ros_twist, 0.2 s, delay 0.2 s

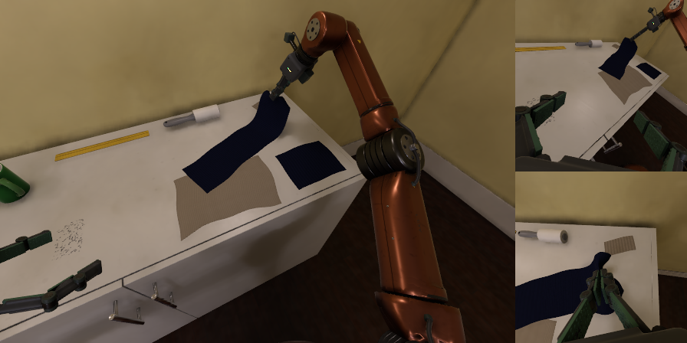R 908 -393 987, 48 20 -85, 38 -92 0, 3. L 587 226 985, 53 -66 -53, -76 -65 6, 138. Camera 306 -34 1394, 57 -27 -77, -43 -90 0

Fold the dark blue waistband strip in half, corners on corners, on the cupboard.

right_twist: {linear: {x: -0.081, y: 0.219, z: 0.026}, angular: {x: -0.20, y: -0.02, z: 0.02}}
right_gripper: {position: 0.006}
left_twist: {linear: {x: 0.000, y: 0.000, z: 0.000}, angular: {x: 0.00, y: 0.00, z: 0.00}}
left_gripper: {position: 0.138}
